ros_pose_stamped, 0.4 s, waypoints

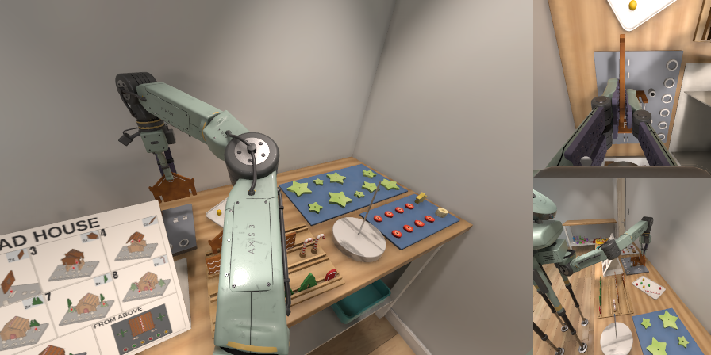R 814 47 1055, -1 0 -100, -100 3 1, 6. Base. Head -24 33. Camera 237 -36 1367, 76 -34 -55, -41 -91 0
pose: {position: {x: 0.8143, y: 0.0466, z: 1.0551}, orientation: {x: 0.695, y: -0.719, z: -0.002, w: 0.004}}
gripper: {position: 0.0058}
base: {forward: 0.0000, left: 0.0000, turn_left: 0.000}
head: {pan: -0.418, tilt: 0.584}

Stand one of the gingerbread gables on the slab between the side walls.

pose: {position: {x: 0.8498, y: 0.1681, z: 1.0387}, orientation: {x: 0.701, y: -0.713, z: 0.000, w: 0.002}}
gripper: {position: 0.0070}
base: {forward: -0.0002, left: -0.0001, turn_left: 0.000}
